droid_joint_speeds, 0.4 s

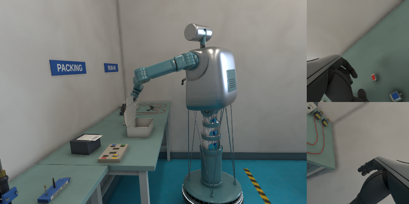R joints 76 86 -88 122 18 -62 68, 480 -481 221, 23 -39 -89, 94 -17 31, 96, tips 15 -12 123, 21 106 124, 4 106 125. L joints 79 44 -97 86 47 -92 106, 513 366 91, -20 10 -98, -50 -87 1, 19, tips 17 -23 107, 17 -70 108, 6 -44 74. Torso joints 340. Base. Camera -555 1322 421, 64 -75 -17, -77 -64 -6

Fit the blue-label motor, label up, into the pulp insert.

[0.00, 0.00, 0.00, 0.00, 0.00, 0.00, 0.00, 0.00, 0.000, 0.000, 0.000, 0.000, 0.000, 0.000, 0.000, 0.000, 0.000, -0.12, -0.34, -0.08, -0.22, -0.13, 0.07, -0.02, 0.80, 0.000, 0.000, 0.000, 0.000, 0.000, 0.000, 0.000, 0.000, 0.000, 0.001, 0.000, 0.000, 0.000]
